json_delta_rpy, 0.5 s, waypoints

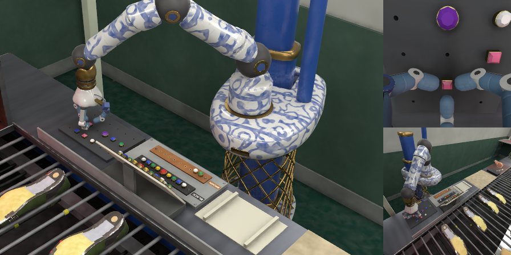R 315 -456 10, -2 -4 -100, 67 -74 1, 23, tips 0 -20 132, 17 9 132, -17 10 132. Base. Camera 1563 471 1068, -75 -34 -57, -42 91 2

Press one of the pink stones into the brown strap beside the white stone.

{"arm": {"position": {"x": 0.3, "y": 0.5, "z": -6.3}, "rotation": {"roll": -0.1, "pitch": -0.1, "yaw": -0.1}, "thumb": {"thumb_x": 0.0, "thumb_y": 0.4, "thumb_z": 0.1}, "index": {"index_x": 0.1, "index_y": 0.0, "index_z": -0.1}, "middle": {"middle_x": -0.3, "middle_y": -0.3, "middle_z": -0.1}}}
